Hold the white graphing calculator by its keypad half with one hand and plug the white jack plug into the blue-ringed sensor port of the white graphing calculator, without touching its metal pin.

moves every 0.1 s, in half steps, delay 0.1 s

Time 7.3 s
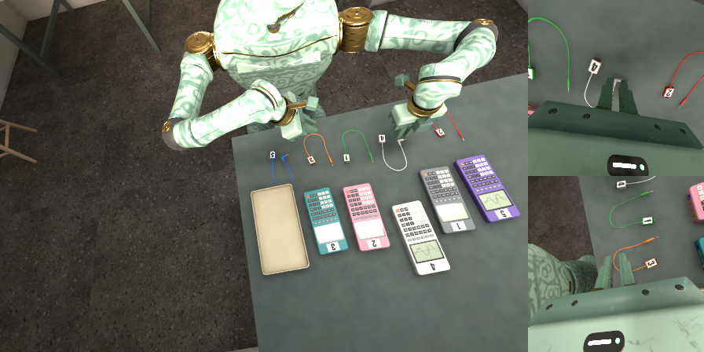C567 R516656347556581517512512402012e421643342 L578667342500600501599500517012e623637392

L502502492499500498500
L502502492499498498500
L502502492
L502502492
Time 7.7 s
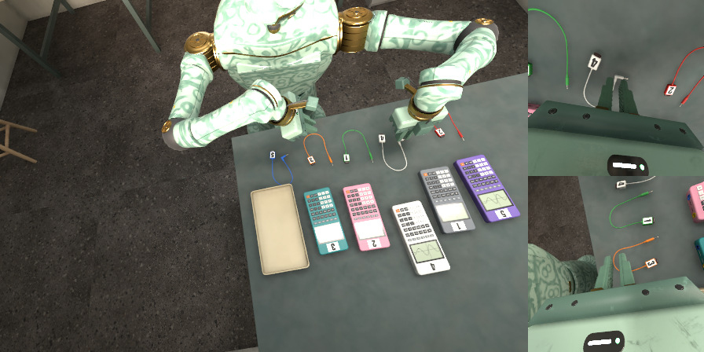C567 R516655347556581517512512402012e421643342 L579668340500600500598500518012e623637392

L502504492
L502504492
L503504493
L501506495
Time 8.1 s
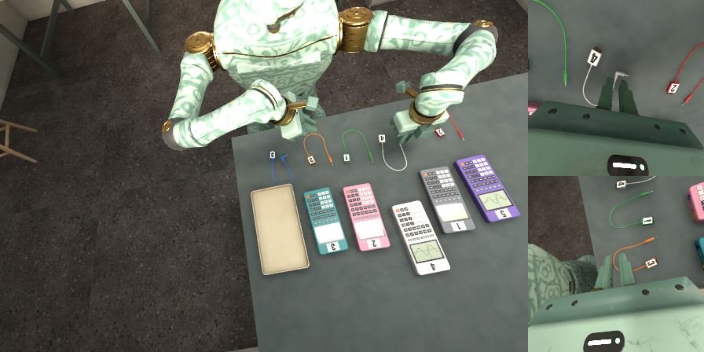C567 R516655347556581517512512402012e421643342 L579669338500600500598500518012e622638390

L501508495
L501508497
L500508500
L499510503
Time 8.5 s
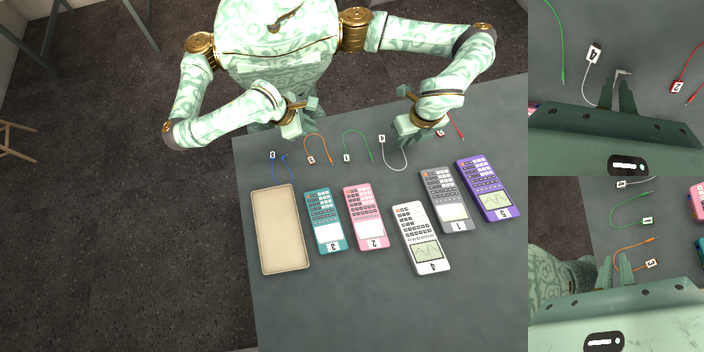C567 R516656347556581517512512402012e421643342 L580671336500600500598500518012e622638390

L499510503
L501508502
L500506500
L500506500
